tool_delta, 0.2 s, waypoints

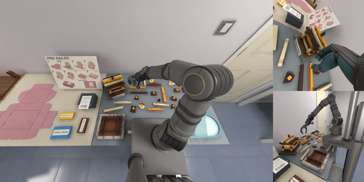R -32 573 415, 0 100 1, -81 -1 59, 22, tips 12 22 105, 17 56 105, 3 57 106. Base. Head 0 58. Camera 745, 0 85 53, 100 0 0

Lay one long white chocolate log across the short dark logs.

R522494519500500523501t500500500i500500500m500500500 B500500500
